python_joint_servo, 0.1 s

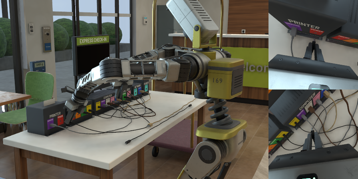R joints 96 -4 -103 73 70 -85 104, 529 43 115, 45 -21 -87, -42 -91 0, 11. L joints 100 63 -120 92 -109 46 -132, 550 391 54, 49 7 -87, 14 -99 0, 10. Torso joints 388. Base. Camera -656 1470 523, 59 -78 -20, -80 -60 0
right.servo_j([1.675, -0.067, -1.799, 1.278, 1.224, -1.490, 1.821])
right.gripper.move(0.011)
left.servo_j([1.744, 1.106, -2.094, 1.606, -1.907, 0.803, -2.309])
left.gripper.move(0.010)
torso.move(0.388)
base.move(0.000, 0.000, 0.000)

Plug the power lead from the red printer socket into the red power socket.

right.servo_j([1.677, -0.066, -1.798, 1.279, 1.226, -1.492, 1.821])
right.gripper.move(0.000)
left.servo_j([1.764, 1.063, -2.130, 1.550, -1.859, 0.779, -2.334])
left.gripper.move(0.000)
torso.move(0.387)
